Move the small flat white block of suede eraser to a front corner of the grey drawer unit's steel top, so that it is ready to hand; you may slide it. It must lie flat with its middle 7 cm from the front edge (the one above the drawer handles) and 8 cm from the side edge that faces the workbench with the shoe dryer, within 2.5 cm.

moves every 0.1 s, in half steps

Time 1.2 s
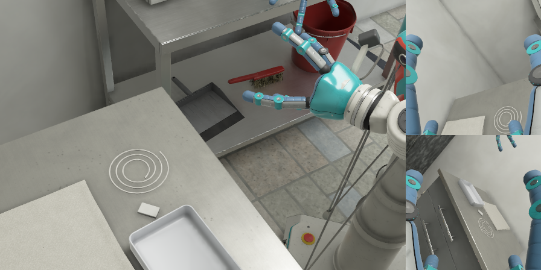C548 R563674509477507403403498523126t500427623i572500623m500572623r428500623e636700586 L532629404424507565564485576126t500573623i573500623m500427623r427500623e621631316

R500498500 L501498498t500499500i499500500m500501500r501500500
L493504489499498504500t500491500i491500500m500509500r509500500
L483516473496492507500t500488500i488500500m500512500r512500500
L468534457495486512500t500489500i489500500m500511500r511500500e496560492
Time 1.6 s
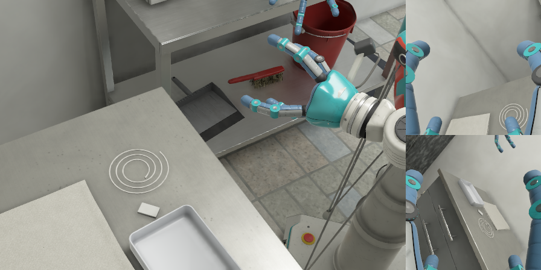C548 R563674509477507403403499523126t500427623i572500623m500572623r428500623e636700586 L530632401422505562561489578113t500563623i563500624m500437624r437500624e621634315

L454552446494480513500t500492500i489500500m500511500r511500500e485594493
Re498500499 L443564447492478509500t500494500i489500500m500511500r511500500e473606498
L438574459494478501500t500495500i489500500m500511500r511500500e465604505
L438580471496478492500t500495500i489500500m500511500r511500500e456598512
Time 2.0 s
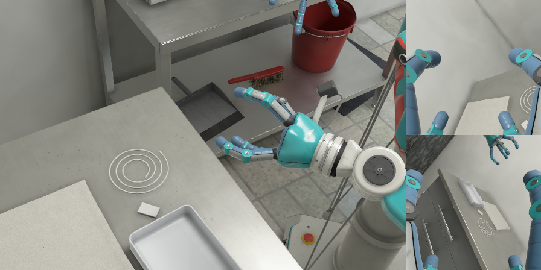C548 R563674509477507403403498523126t500427623i572500623m500572623r428500623e636700586 L516646390413504549548495587093t500555624i551500623m500449623r449500623e616654315

L436582480497476485500t500494500i489500500m500511500r511500500e448596519
L438582487501476477500t500492500i489500500m500511500r511500500e440588528
L442580498502480470500t500492500i489500500m500511500r511500500e436566530
L448574503501482467500t500491500i495500500m500505500r505500500e435532524
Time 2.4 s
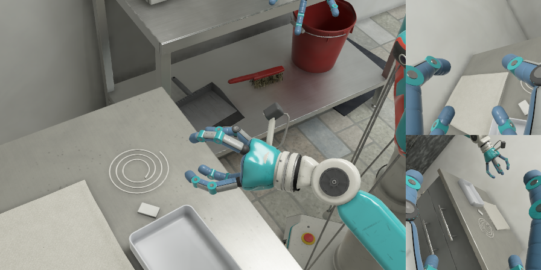C548 R563674509477507403403499523126t500427623i572500623m500572623r428500623e636700586 L503664388408520534532488594072t500547624i539500624m500461624r461500624e604673321

L454566506503482466500t500492500i495500500m500505500r505500500
L460560508503484466500t500490500
L464554509503486466500t500491498i483500496m500517496r517500496
L468548510504486464500t500497500i498500500m500502500r502500500
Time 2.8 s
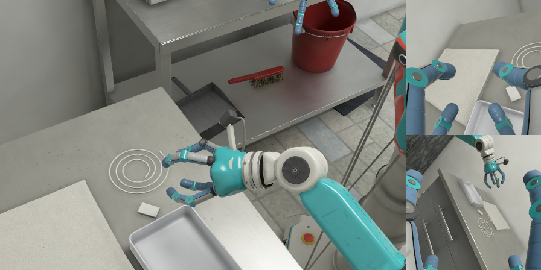C548 R563674509477507403403498523126t500427623i572500623m500572623r428500623e636700586 L494678390413543524517480597052t500536623i530500622m500470622r470500622e590674325

L471544513504488464500t500491498i489500497m500511497r511500497e441486524
L474542512502488463500t500500501i507500501m500493501r493500501e442482522
L475538511502488463500
L478536513501490464500
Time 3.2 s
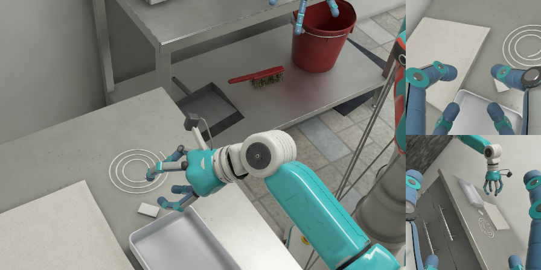C548 R563674509477507403403499523126t500427623i572500623m500572623r428500623e636700586 L488688392426565517502476597054t500534623i533500623m500467623r467500623e578671331

L481534513501490464500
L483532511501490464500
L484528513501492464500
L486526514501492462500
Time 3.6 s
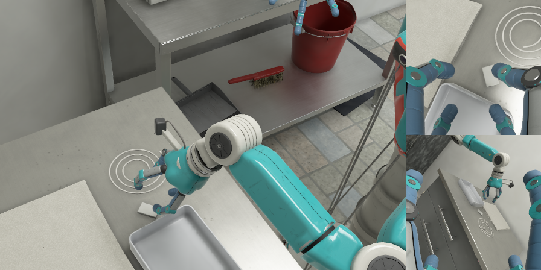C548 R563674509477507403403498523126t500427623i572500623m500572623r428500623e636700586 L485696395445582513489478597057t500535624i535500623m500465623r465500623e567671339

L488526514501492462500
L488524514500492463500
L490522512498492465500
L491520511499494467500
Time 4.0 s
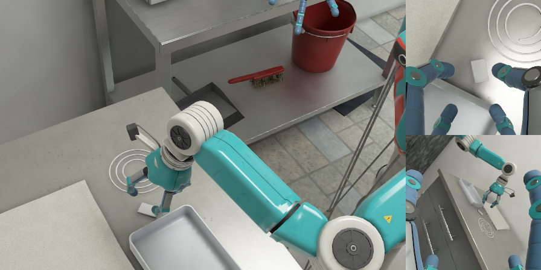C548 R563674509477507403403499523126t500427623i572500623m500572623r428500623e636700586 L483702398469595509478483596057t500535624i535500623m500465623r465500623e557670350

L494518510499494470500
L496512507498496475500
L498508506498498480500
L500504503499498489500
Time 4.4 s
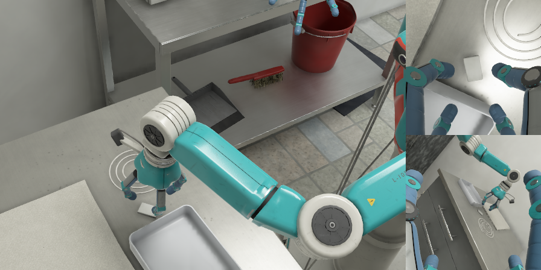C548 R563674509477507403403499523126t500427623i572500623m500572623r428500623e636700586 L482705399485599507473489596057t500535624i535500623m500465623r465500623e551668358

L502500501
hold
L502496501500500500500
hold
hold
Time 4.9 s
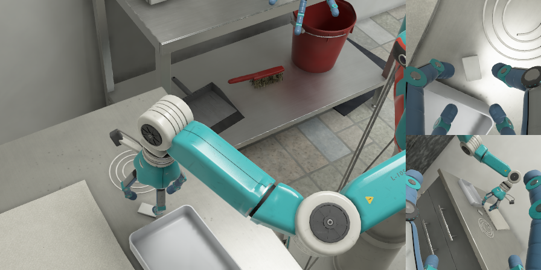C548 R563674509477507403403499523126t500427623i572500623m500572623r428500623e636700586 L482705400486599507472489596057t500535624i535500623m500465623r465500623e550668359

L501498498
hold
L503496497
hold
hold
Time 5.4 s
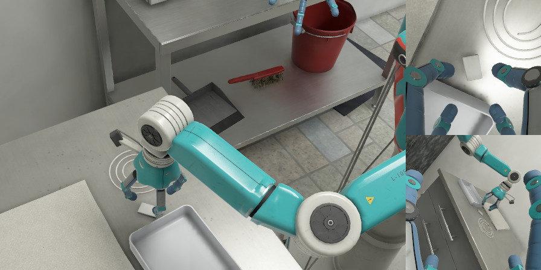C548 R563674509477507403403499523126t500427623i572500623m500572623r428500623e636700586 L482705399486599507472489596057t500535624i535500623m500465623r465500623e550668359

L500498500
L491510505
L481526510
L476540514500502500500
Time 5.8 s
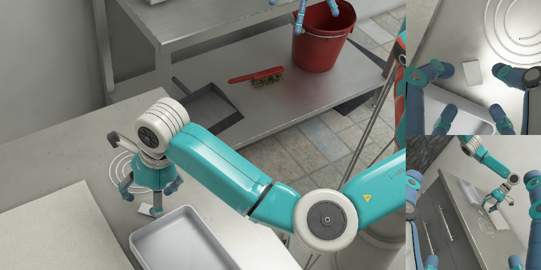C548 R563674509477507403403498523126t500427623i572500623m500572623r428500623e636700586 L480708400486599507472489596057t500535624i535500623m500465623r465500623e549669361

L477548512
L484544510
L491534505
L495522503
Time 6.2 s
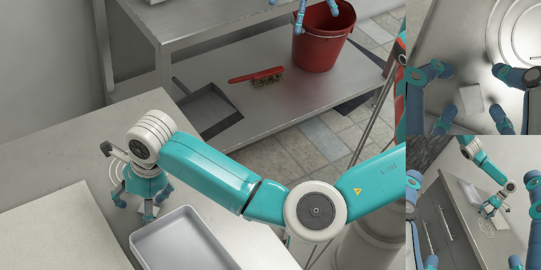C548 R563674509477507403403499523126t500427623i572500623m500572623r428500623e636700586 L476717403487599508473489596057t500535624i535500623m500465623r465500623e548671366

L499514502
L500508500
hold
Lm500500501r500500501
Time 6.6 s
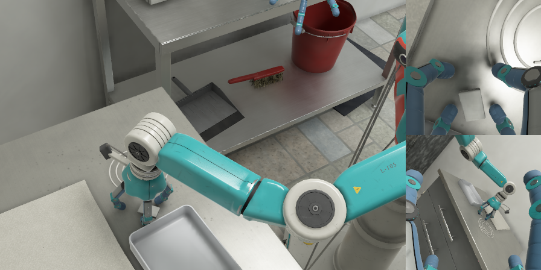C548 R563674509477507403403498523126t500427623i572500623m500572623r428500623e636700586 L475719403486599507473489596057t500535624i535500623m500465623r465500622e548672367

hold
Lt500495500i496500500m500503501r503500501
Lt500487500i488500501m500511501r511500501
L500510500i488500500m500512500
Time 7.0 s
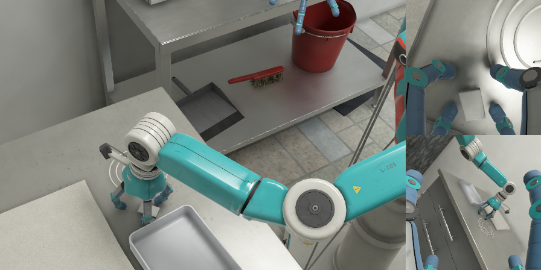C548 R563674509477507403403498523126t500427623i572500623m500572623r428500623e636700586 L475719403486599507473489596054t500533624i534500623m500465623r465500623e548672367

Lt500487499i488500500m500512500r512500500
Lt500494499i494500499m500511500r511500500
Lt500495500i494500500m500499500r499500500
Lt500499500i499500500m500501500r501500500
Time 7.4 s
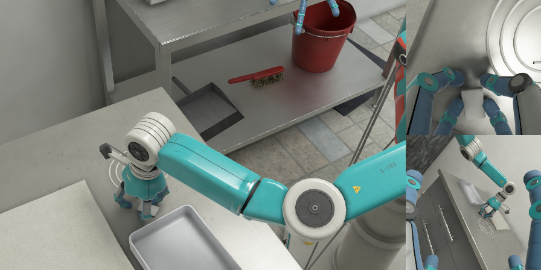C548 R563674509477507403403498523126t500427623i572500623m500572623r428500623e636700586 L475719403486599507473489596030t500519623i521500623m500476624r476500624e548672367

Lt500498499i496500499m500505498r504500498
L501506498m500505499
L501500498
L501492498i499500499
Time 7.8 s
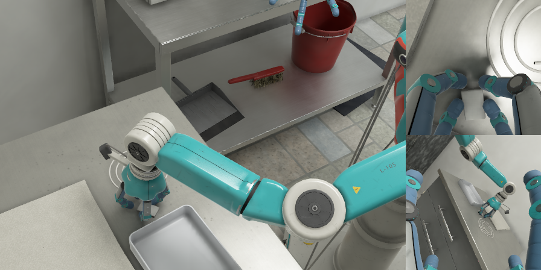C548 R563674509477507403403498523126t500427623i572500623m500572623r428500623e636700586 L475719403486599507473489596027t500517622i518500622m500476623r475500623e548672367

L501480498
L501470498
L502468501
L502470501
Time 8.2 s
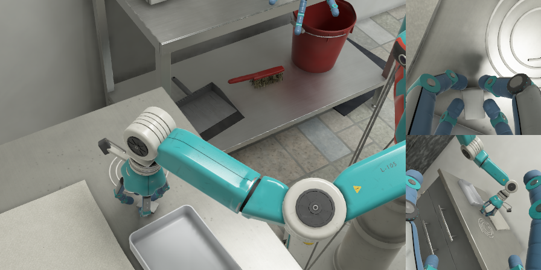C548 R563674509477507403403498523126t500427623i572500623m500572623r428500623e636700586 L475714403486599507473489596027t500517622i518500622m500476623r475500623e547670367

L501480498
L501490498r505500499
hold
hold
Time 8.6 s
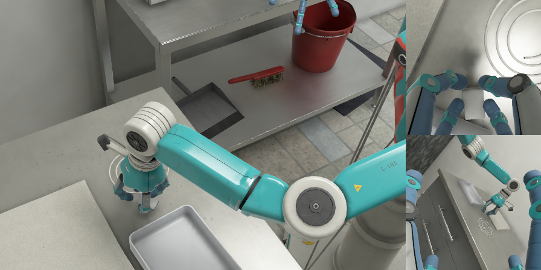C548 R563674509477507403403499523126t500427623i572500623m500572623r428500623e636700586 L475712403486599507473489596027t500517622i518500622m500476623r475500623e547669366

hold
hold
hold
L502494523e497508516
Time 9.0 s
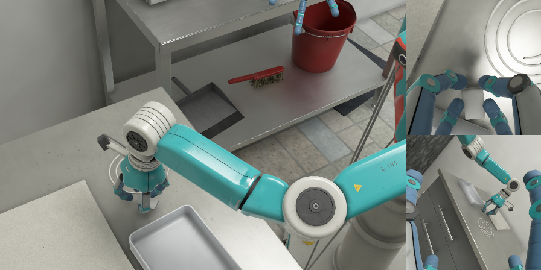C548 R563674509477507403403499523126t500427623i572500623m500572623r428500623e636700586 L475712403486599507473489596027t500517622i518500622m500476623r475500623e547669366

L501492548502502501500
L498490574502502504500
R503498500 L498490590503500505500
L500490597504500508500
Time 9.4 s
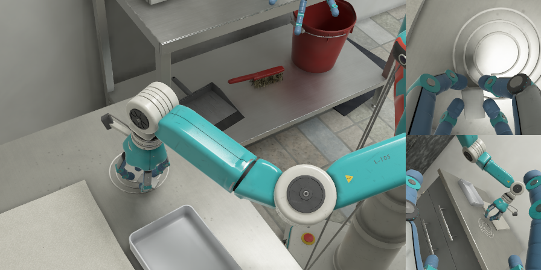C548 R563674509477507403403499523126t500427623i572500623m500572623r428500623e636700586 L475711417484598509474487596027t500517622i518500622m500476623r475500623e544670375

L499490598505502509500
L499488598507504511500
L500490597508504512500
L500492597508502515500e496510551
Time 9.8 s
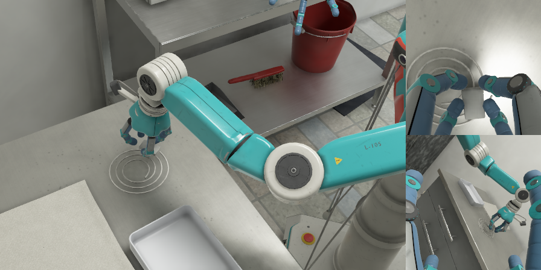C548 R563674509477507403403499523126t500427623i572500623m500572623r428500623e636700586 L475709439477596514478481595027t500517622i518500622m500476623r475500623e542670385

L500496597508502515500e499512554
L499500598508504515500e501508555
L500504594508504515500e502508554
L500516578505502512500
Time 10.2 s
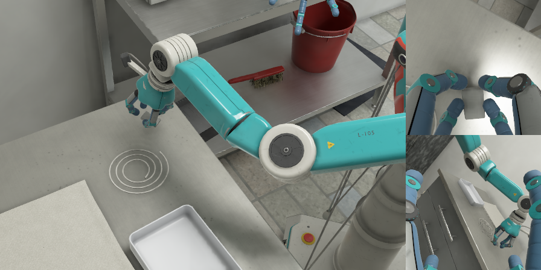C548 R563674509477507403403499523126t500427623i572500623m500572623r428500623e636700586 L474709457468593520482474595027t500517622i518500622m500476623r475500623e542672398

L500526560
L500530537
L502528517502500501500
L503522503
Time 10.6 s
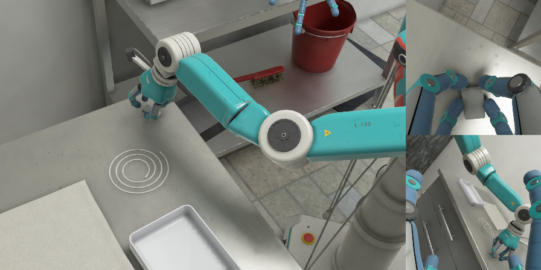C548 R563674509477507403403499523126t500427623i572500623m500572623r428500623e636700586 L474715469465591522483471594027t500517622i518500622m500476623r475500623e543673405

L503514497
L501506498
hold
hold
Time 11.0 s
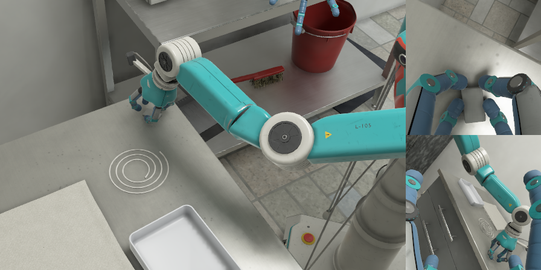C548 R563674509477507403403498523126t500427623i572500623m500572623r428500623e636700586 L474718469465591522483470594027t500517622i518500622m500476623r476500623e544674405

hold
Lt500501500i501500500m500503499r503500499
Lt500507501i507500501m500498500r498500500
Lt500513501i512500501m500493500r493500500
